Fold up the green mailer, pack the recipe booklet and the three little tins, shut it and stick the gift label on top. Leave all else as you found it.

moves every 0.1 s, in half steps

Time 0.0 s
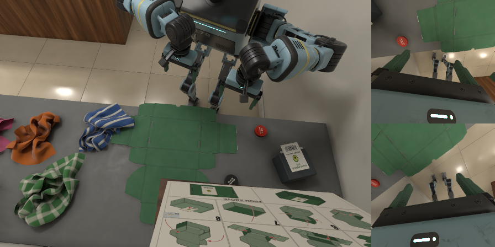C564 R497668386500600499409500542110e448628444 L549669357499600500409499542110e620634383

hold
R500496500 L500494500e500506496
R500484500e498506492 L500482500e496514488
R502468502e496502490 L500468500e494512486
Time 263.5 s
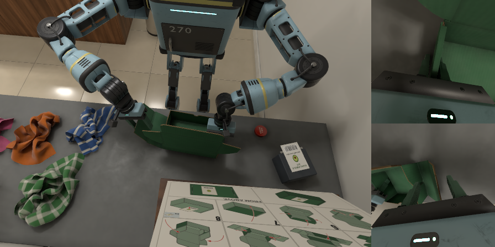C564 R462702343537591480410540515067e385642404 L540721330499589455402508518017e610644374

R588498483491502471500e519524483
R592510483492504477500e532526472
R591520485494504487500
R578524491494504499500
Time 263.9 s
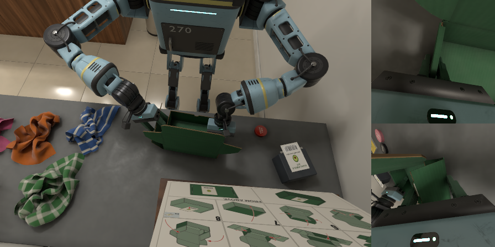C564 R479700340550583473417554514067e391645399 L540721330500589455402509518016e610644374

R566546497497502509493
R545564503499502520500
R526578508500502526492 L500520498498498498497
R506586513501504530500
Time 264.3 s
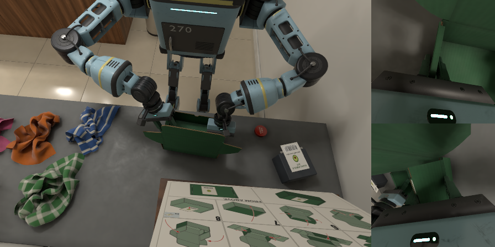C564 R489699338536587467410542513053e401643391 L540721330500589455402509517016e609644373

R499504494500500500495 L499504494500500500500
R499502492503498491500
R501502492501500492500
hold
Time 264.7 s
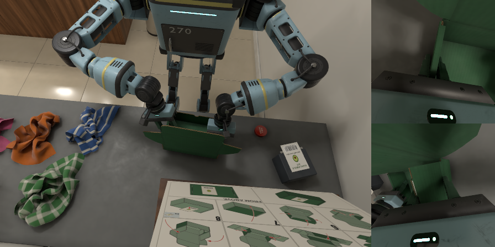C564 R489699338533588467409539513048e402643390 L540721330499590456402508518015e610644374

hold
R500506500500500498516
R496502501 L499510496
R488496500502500500515 L500516498
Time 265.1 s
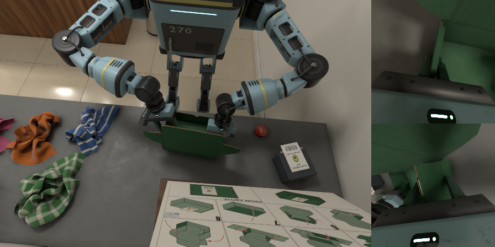C564 R489699338534588467409540513065e401643390 L540721330499590455402508518015e610644374

R468480503507500503500
R448464505512498508500
R431454509514496512500
R425448512514496512496
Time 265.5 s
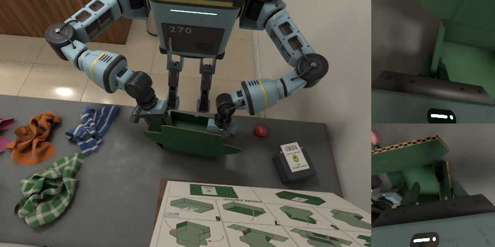C564 R479692339530591473407535514070e396637393 L540721330499589455402508518015e610644374

R427444514514498512500
R431446511514498512470e474460525
R425466512514498512500e474470527
R421486513514498510470e472484529
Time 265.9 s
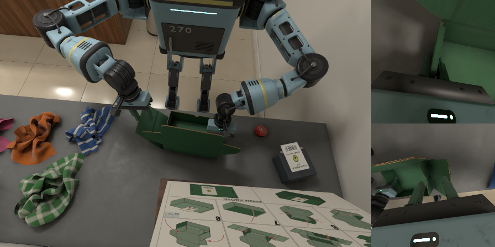C564 R463681343523596482405525516040e390629399 L540721330499589455402508518015e610644374

R433506511509498507500
R454512506
R478512502
R494506499
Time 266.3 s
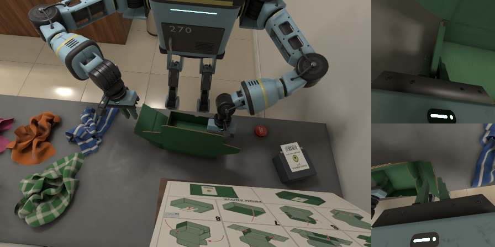C564 R453682345520597486404522516022e385630404 L540721330499589455402508518015e610644374

hold
hold
hold
hold
R499502496
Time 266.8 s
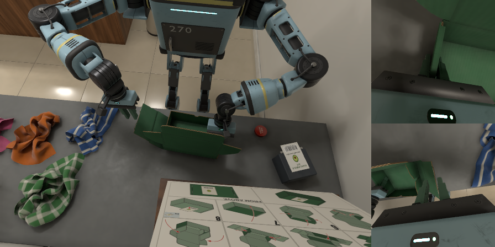C564 R453682345520597486404522516022e385630404 L540721330499589455402508518015e610644374

hold
R499502496
hold
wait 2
R480526503
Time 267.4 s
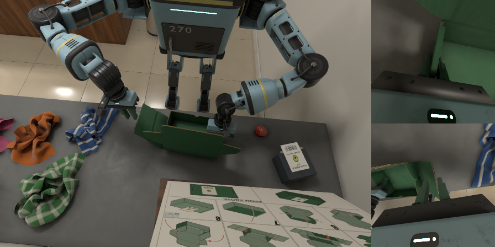C564 R452682344520597486404522515022e385630404 L540721330499589455402508518015e610644374

R461552509502500502500
R463568508
R482572503
R496576501
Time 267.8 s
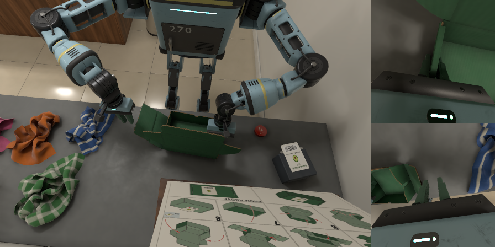C564 R446697346519597487404521516022e382636407 L540721330499589455402508518015e610644374

R510572498500500500520
R545544489496500490500e517520481
R577512477492502479537e522514476
R583490476491502471500e515512483
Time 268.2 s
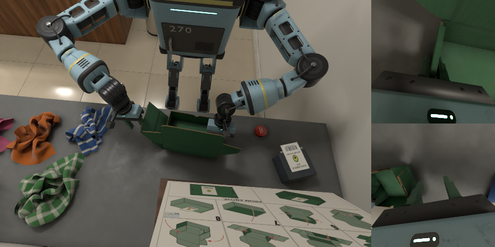C564 R458704343529594484406531516059e386640404 L540721330499589455402508518015e610644374

R574480482491502469514
R576486483491502469500
R586496484489502469500 L500516498
R593510485492502477500
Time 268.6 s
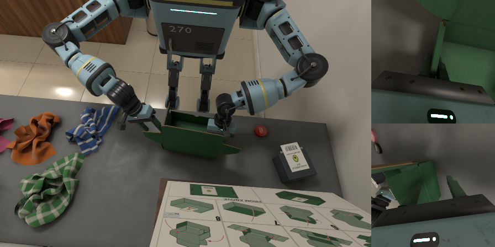C564 R475702340548584476416552514066e389645402 L540721330499589455402508518015e610644374

R587516488494502487500
R557512490
hold
hold
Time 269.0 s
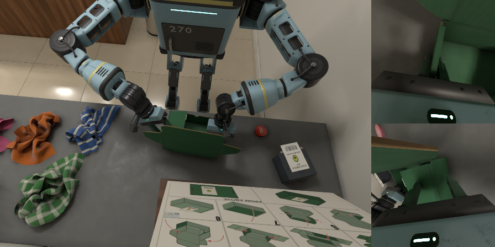C564 R485703339551582474418556513066e394648397 L540721330499590455402508518015e610644374

hold
R500504498
R502504498
R518510497499502506500
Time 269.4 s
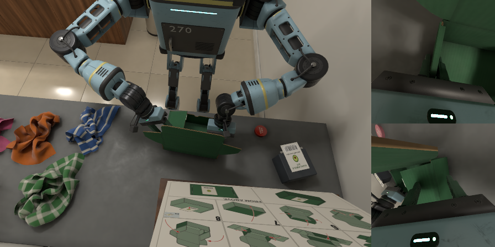C564 R485704338551582474418555513066e394649397 L540721330499590455402508518015e610644374

R532520497496504513494
R528524499496504523500
R511526502497504531490e541484467
R503528504495504533500e541482469
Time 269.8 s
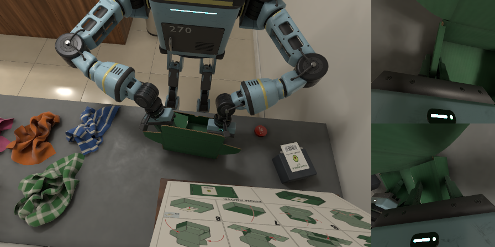C564 R489708339534589470409540515056e402647391 L540721330499590455402508518015e610644374

R501528504493504534492
R495526505493504534500
R497524505495502531500
R496516501499500520500
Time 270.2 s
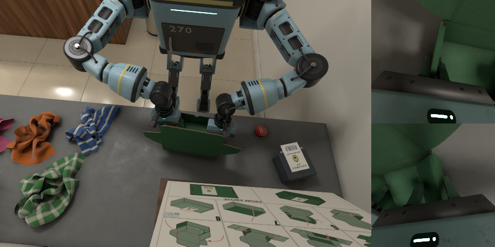C564 R488713340512593466403518515048e410645385 L540721330499590455402508518015e610644374

hold
hold
R498502498
R496504499498502502500
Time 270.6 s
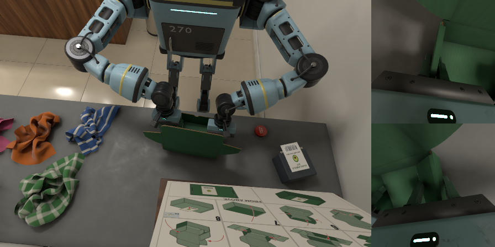C564 R488713340511593466403517516049e412644385 L540721330499590455402508518015e610644374

R482512503498502514500
R472522505496500527476
R481524497488500526500
R498522488481500521500
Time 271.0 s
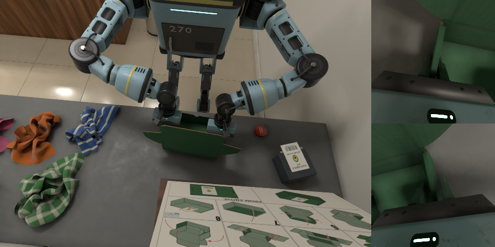C564 R485716340497591459401503515028e415644383 L540721330499590456402508518015e610644374

R500516490486500512500
R495514493495502505490
R495512495500502502490
R495514495501500504490
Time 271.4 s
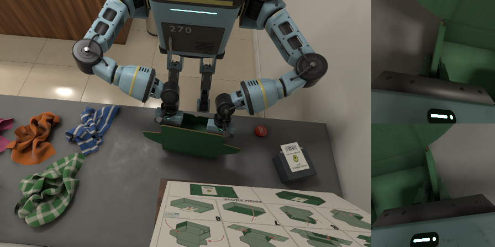C564 R485717340494589455401501516024e418645382 L540721330500590455402508518015e609644374

R495524497501500504490
R495536497501500504490
R495550497
R495556497
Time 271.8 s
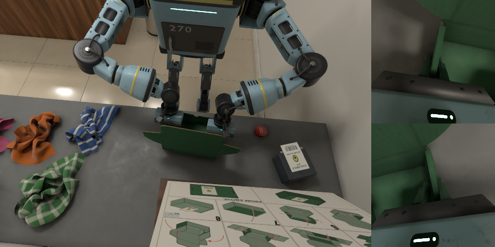C564 R485718339493588453401501516024e418646382 L540721330500590456402508518015e609644374

R495538497
R498506498506500501490
R500500498504500501490
R501498496502498502490
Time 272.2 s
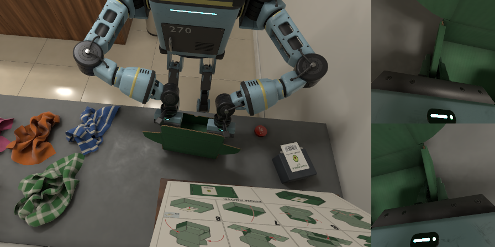C564 R484719340493589455401500517016e418646382 L540721330500590456402508518015e610644374

hold
R506500497
hold
hold
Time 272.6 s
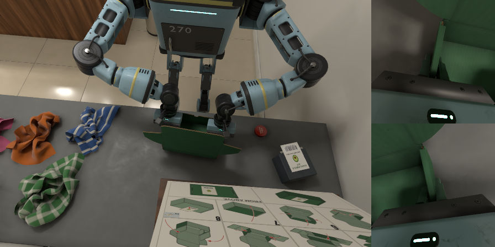C564 R484719339493589455401500516013e418646382 L540721330500590456402508517015e610644374

R506500499502500500494
hold
R508506499
R510516498
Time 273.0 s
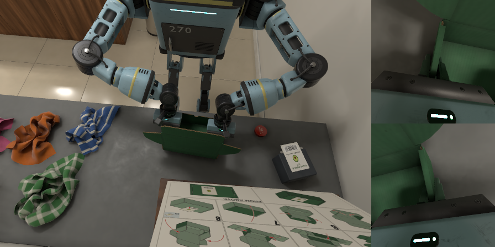C564 R483719339493589456401500516009e417646383 L540721330500590456402508517015e610644374

R510528498
R510540498
R508536499500500502500
R508510499
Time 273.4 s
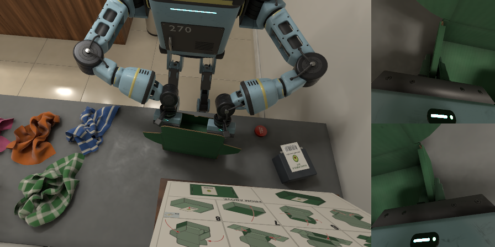C564 R483720339493589456401500516010e418647383 L540721330500590456402508517015e609644374

R510494498
R510492496
R510492496
L500514498498500498500
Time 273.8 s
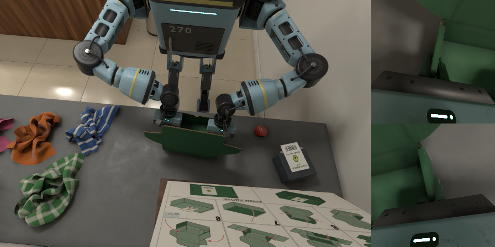C564 R484720339492590457401499516010e418646382 L540721330499590456402508518015e610644374

hold
hold
R510510496
R510522496
R508530499
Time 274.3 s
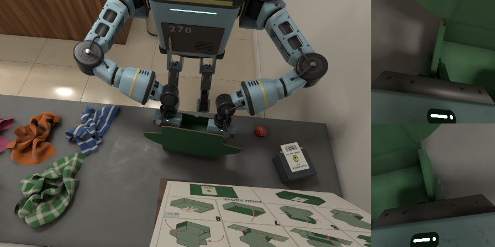C564 R484720339493590456401500516010e418647382 L540721330500590456402508517015e610644374

R506538499
R504544499499500504500
R502546500499500508500
R500546500500500512500
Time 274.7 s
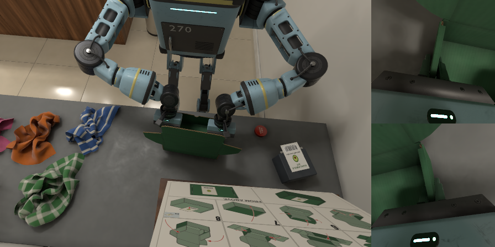C564 R484720339492590457401499515010e418647382 L540721330500590456402508517015e609644374

R498544500500500514500
R496544501501502516500
R494544501499502516510
R494544501499504516506
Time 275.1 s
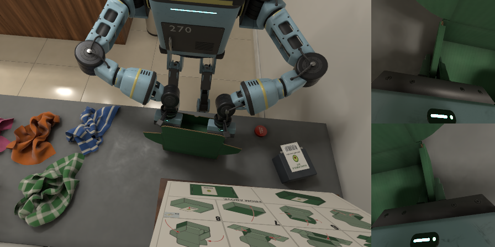C564 R483721339490590458401496514017e419647382 L540721330500590456402508517015e609644374

hold
R498542498
hold
hold
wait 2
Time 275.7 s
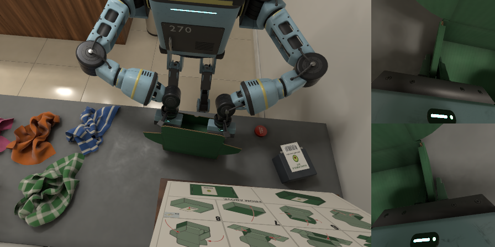C564 R483721340488591459401493514017e420646382 L540721330500590456402508517015e609644374

R505514495491504497513 L496504501495498509515
R511488494490504488500 L496490501495496517500
R511460492488504492500 L498466502
R507432495 L500438500
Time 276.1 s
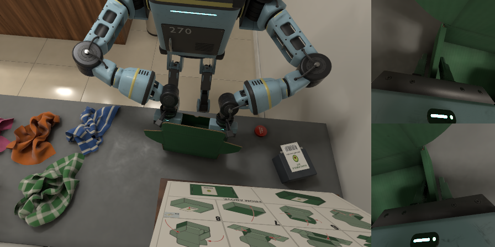C564 R484717339493590457401500515030e417645382 L540718330494589455401501516030e613644375

R502414500 L498416500e511450502
R500414498 L498414500e511448502
R500444498 L498446500e507468503
L500484502
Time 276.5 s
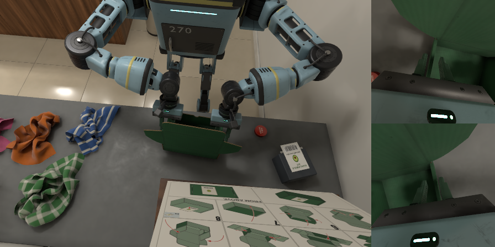C564 R485701339492589455401500516030e416636382 L539701330494588454401501516030e615635376

hold
hold
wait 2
R500504502 L500506500
L500508500
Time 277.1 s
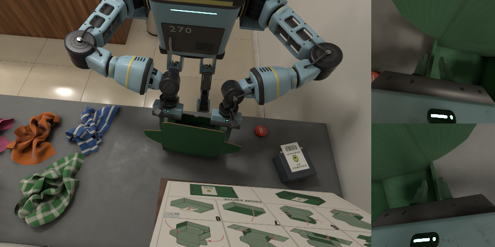C564 R485701339492589455401500516030e416636382 L539701330494589454401501516030e615635376

R500504502
L500504500
hold
hold
R483470509504500499500 L517468503502500502500
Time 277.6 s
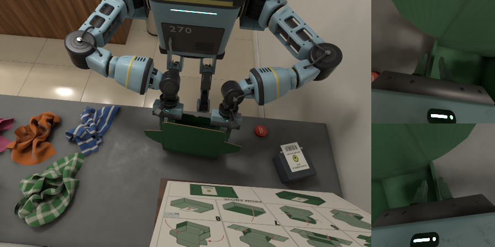C564 R485701339492589455401499516030e416636382 L540702330494589454401501516030e615635376

R464442518506500499500 L537438506506500501500
R438452531512500498500 L569450511514500498500
R416488544522500496530 L594488519522500496530e560482547
R405502548526500496500 L607506519526500498500e566490554
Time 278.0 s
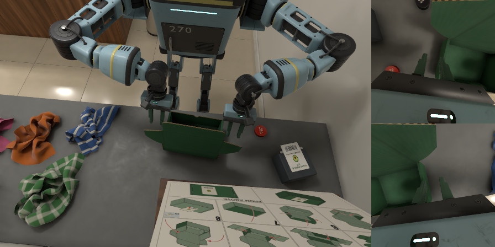C564 R472692346494593464401500516039e403631389 L553693332495593463401501516036e626630383

R403502551526500496500e417492560 L608504518526500498500e560496557
R405504552526502496500e424494565 L609504520528500495500e551500552
R413500547524502496500e436496563 L600500518524500496500e540498546
R444502530516500497500 L563504512516500497500
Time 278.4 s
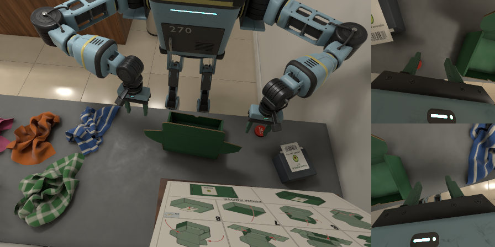C564 R452692356497598481401500516060e387630403 L576693336496598480401500516060e638629395

R479502510 L521504505
R498502500
hold
hold
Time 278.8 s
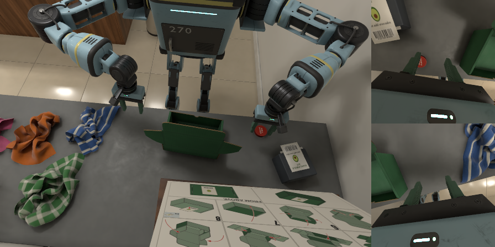C564 R450693358498599483401500516060e385630405 L579694337497598483401500516060e639629396

L500500500
R500500498
L500498498
hold
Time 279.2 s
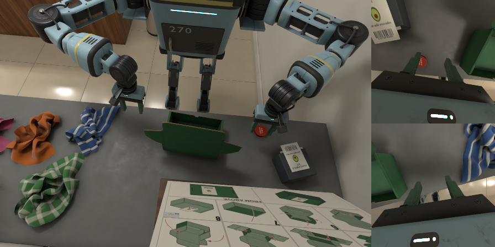C564 R450693358497599483401500516060e385630404 L579694336497598483401500516060e639629396

hold
R500500500
hold
R502500500 L502500502
R504500499 L505500505 B501501497
R506500497500498500500 L508500509500498500500 B501502494
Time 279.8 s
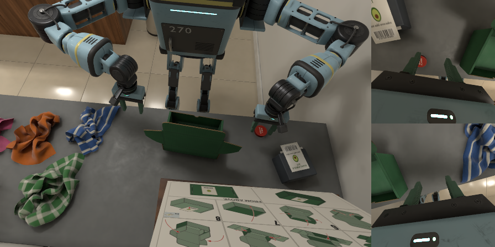C564 R450692358497599483401500516060e385630404 L579693337497598483401500516060e639629396

R509500494500496500500 L512502512500496500500 B502503491
R511500494500494500500 L515502518500494500500 B502504488
R513500494500494500500 L518500521500494500500 B503505485
R515502493500492500500 L521500524500494500500 B503506483
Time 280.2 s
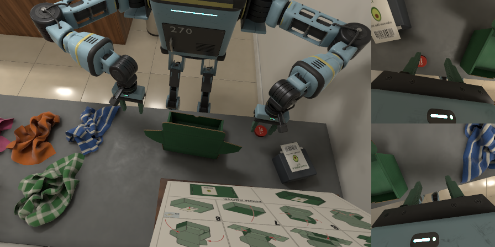C564 R450692357497599483401500516060e386630406 L579693337497598483401500516060e641629394

R519502492500492500500 L524500526500492500500 B504506481
R521500491500492500500 L525502529502490500500 B504506479
R521500491500492500500 L524500531502490500500 B504507478
R520500491500490500500 L524500531500492500500 B505507478
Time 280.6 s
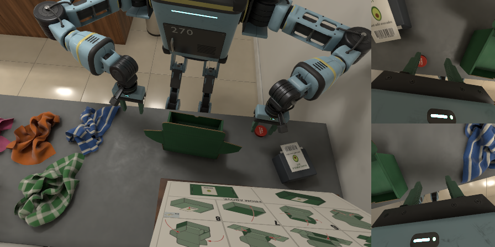C564 R450693357497599483401500516060e388630409 L579693337497599483401500516060e644630390

R522500490500490500500 L527500532501492502500 B505507477
R520500490500490500500 L528500532501490502500 B504507477
R520502490500492500500 L525500532500490500500 B504507478
R518500492500492500500 L523500531499492498500 B504507479
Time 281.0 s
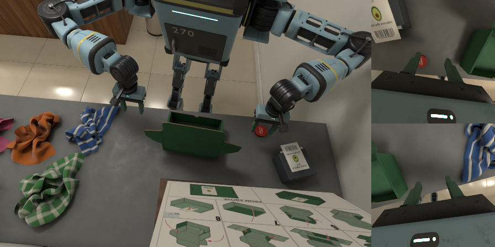C564 R450692357497599483401500515060e390630411 L579693337497598483401499515060e647631387

R518500492500492500500 L522500526500492500500 B504506480
R516500492500492500500 L521500522500492500500 B504505482
R512500493500494500500 L517500521500494500500 B503505485
R511502496500496500500 L514500518502496499500 B502504488
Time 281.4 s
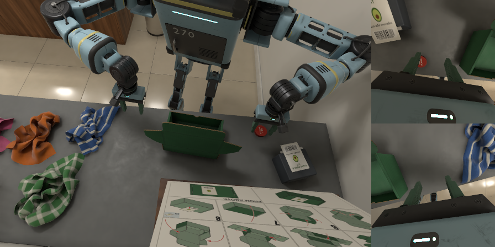C564 R450693357497599483401500515060e392630413 L579693337497598483401499516060e648632384

R509500496500496500500 L512500514502496499500 B502503490
R506500498 L508500510 B501502493
L502502506
hold
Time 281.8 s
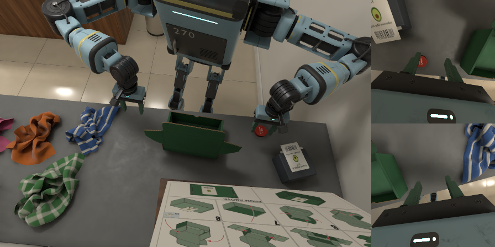C564 R450693357497599483401500516060e392630414 L579694337497599484401500516060e649633382

L501500502
hold
hold
L500512459
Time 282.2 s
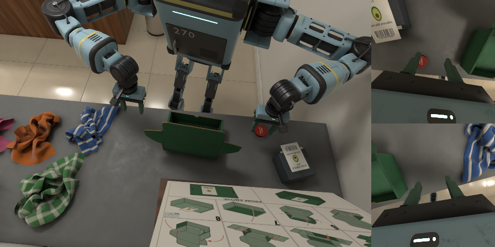C564 R450693357497599483401500516060e392630414 L579694336497599484401500516060e649633383

L499522418
L507526399496498500500
L513524399492498501540
L520518400489496500540
